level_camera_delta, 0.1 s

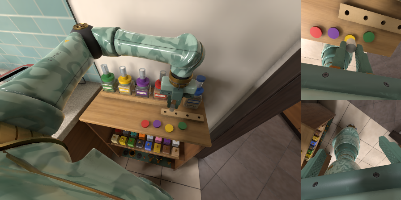R 404 139 -38, 1 100 0, 55 -1 -83, 110. L 93 322 262, 0 100 0, 98 0 -19, 20. Base. Head 27 48. Camera 463, 0 74 67, 100 0 0

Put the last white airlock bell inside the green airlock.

R500500500500500500500 L458479528500500501498 B500500500 E500500
